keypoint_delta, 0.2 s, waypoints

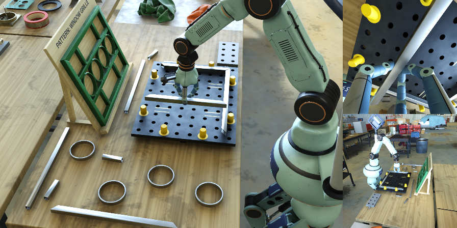R 50 979 1191, 0 100 0, 15 0 99, 11, tips 0 -21 146, 6 8 142, -6 8 142. Base. Camera 1098, 0 67 75, 100 1 0

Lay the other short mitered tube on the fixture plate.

R501499500498500491500500507t500538472i491474485m508474486 B500525500
